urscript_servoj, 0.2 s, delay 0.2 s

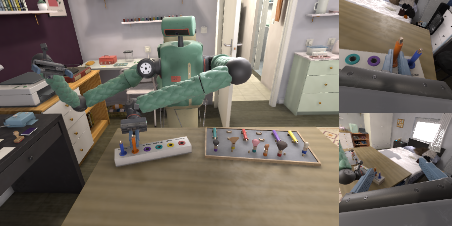R joints 18 65 25 113 110 -57 137, 665 -549 351, 74 67 -7, 64 -67 37, 110. L joints 103 2 -107 100 -147 94 111, 797 -237 76, 93 11 -36, 12 -99 -1, 12. Torso joints 450. Base. Camera 1467 -62 555, -89 -3 -46, -1 100 -5
servoj([0.3141, 1.1298, 0.4344, 1.9653, 1.9271, -0.9975, 2.3985]) # right
rq_move(0) # right
servoj([1.7914, 0.0282, -1.8682, 1.7454, -2.5569, 1.6367, 1.9421]) # left
rq_move(226) # left
set_torso([0.450])
set_base([0.000, 0.000, 0.0000])

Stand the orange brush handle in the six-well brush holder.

servoj([1.7755, 0.0212, -1.8904, 1.7411, -2.5725, 1.6316, 1.9637]) # left
rq_move(254) # left
set_base([0.000, 0.000, -0.0002])
